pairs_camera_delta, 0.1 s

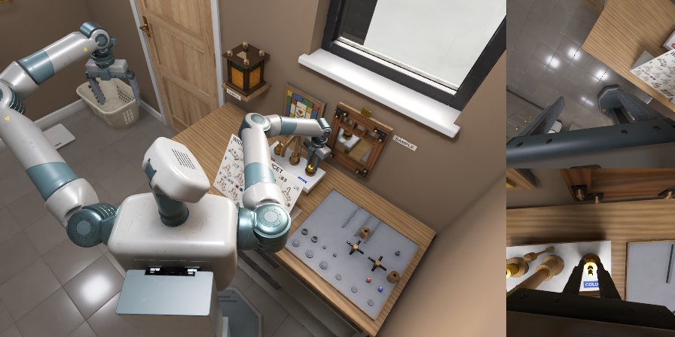R 289 -9 1515, -2 62 78, 59 64 -50, 31. L -507 -259 1180, -2 63 78, 100 3 1, 128. Base. Camera 1279, 2 -63 -78

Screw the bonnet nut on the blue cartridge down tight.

R: position x=+0 y=+1 z=-3 rotation rx=+0.1 ry=-4.1 rz=-5.1 grip=+15 | L: position x=+0 y=+0 z=-1 rotation rx=+0.1 ry=+0.0 rz=+0.0 | base forward=+0 left=+0 turn_left=+0.0
